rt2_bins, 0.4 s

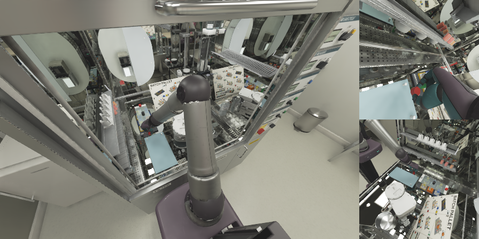R 582 93 110, 10 -13 -99, 75 66 -1, 9, tips 15 30 124, 15 63 125, 7 45 63, -10 42 56, -22 42 51. Base. Camera 16 120 784, 63 -29 -72, -42 -91 0

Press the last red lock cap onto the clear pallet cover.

0 178 125 138 128 127 102 255 128 128 128 128 128 128 128 128 128 128 128 128 128 128 128 128 128 128
